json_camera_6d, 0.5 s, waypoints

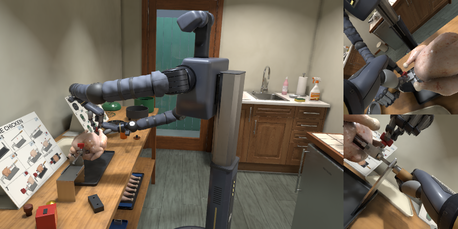R -449 132 1441, -76 65 4, -62 -70 -35, 0, tips 48 81 83, 20 39 67, 6 37 65, -9 35 64, -20 32 58. L -406 69 1312, -4 96 29, -100 -6 6, 0, tips 19 -38 124, 16 -55 126, 7 -45 63, -10 -43 56, -22 -42 50. Base. Camera 613, 4 -96 -27
{"right": {"position": [-0.449, 0.132, 1.441], "rotation": [0.199, 0.296, -0.934, -0.620, -0.700, -0.354], "gripper": 0.000, "thumb": [0.048, 0.081, 0.083], "index": [0.020, 0.039, 0.067], "middle": [0.006, 0.037, 0.065], "ring": [-0.009, 0.035, 0.064], "little": [-0.020, 0.032, 0.058]}, "left": {"position": [-0.406, 0.069, 1.312], "rotation": [-0.070, 0.284, -0.956, -0.997, -0.060, 0.055], "gripper": 0.000, "thumb": [0.019, -0.038, 0.124], "index": [0.016, -0.055, 0.126], "middle": [0.007, -0.045, 0.063], "ring": [-0.010, -0.043, 0.056], "little": [-0.022, -0.042, 0.050]}, "base": [0.000, 0.000, 0.000]}

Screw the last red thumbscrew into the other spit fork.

{"right": {"position": [-0.448, 0.129, 1.441], "rotation": [0.217, 0.274, -0.937, -0.609, -0.712, -0.349], "gripper": 0.000, "thumb": [0.046, 0.087, 0.076], "index": [0.021, 0.041, 0.061], "middle": [0.008, 0.040, 0.060], "ring": [-0.010, 0.039, 0.062], "little": [-0.019, 0.035, 0.056]}, "left": {"position": [-0.405, 0.068, 1.309], "rotation": [0.234, 0.271, -0.934, -0.972, 0.027, -0.235], "gripper": 0.000, "thumb": [0.019, -0.035, 0.124], "index": [0.016, -0.058, 0.126], "middle": [0.007, -0.045, 0.063], "ring": [-0.010, -0.042, 0.056], "little": [-0.022, -0.042, 0.050]}, "base": [0.000, 0.000, 0.001]}
